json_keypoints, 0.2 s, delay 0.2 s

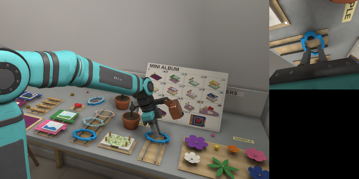R 486 -401 40, -8 -38 -92, 98 -20 0, 24. Camera -315 -360 595, 91 8 -40, 11 -99 5
{"arm": {"points": [495.0, -356.3, 150.4, 464.0, -396.9, 39.6, 507.1, -405.8, 39.5]}}

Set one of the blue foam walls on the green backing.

{"arm": {"points": [495.2, -358.4, 141.5, 456.8, -397.3, 30.7, 514.6, -409.3, 30.5]}}
